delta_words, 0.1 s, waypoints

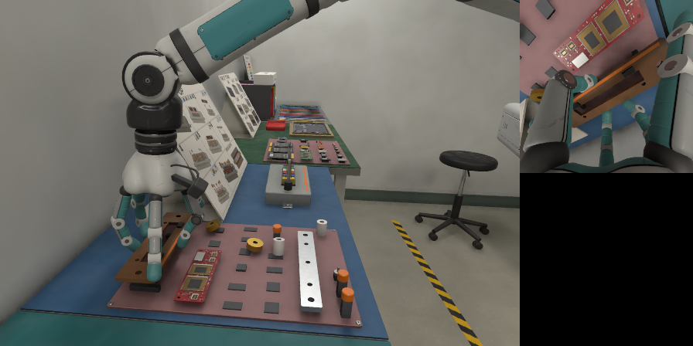R -160 277 475, -5 100 1, -99 -5 9, 57, tips 0 -36 148, 113 -37 129, 21 30 149, -21 30 149, -112 -37 129. Camera 322, 1 32 95, 100 -2 0

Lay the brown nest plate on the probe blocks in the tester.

R up 52 tipaway 0 close 15t500517493i500501501m494487496r506488496l500500500
